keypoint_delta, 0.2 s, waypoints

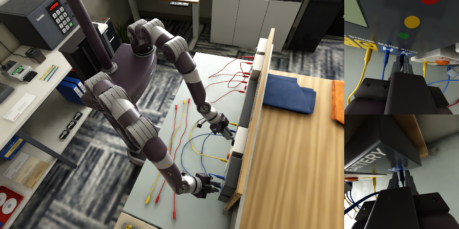R 92 951 208, 72 69 9, -32 44 -84, 21. L 181 909 439, 55 75 -36, -36 -18 -92, 11. Base. Camera 1031, -10 84 54, 99 12 0

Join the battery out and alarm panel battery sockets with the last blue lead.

R498499500502498503499502496 L498499501504502510496498490
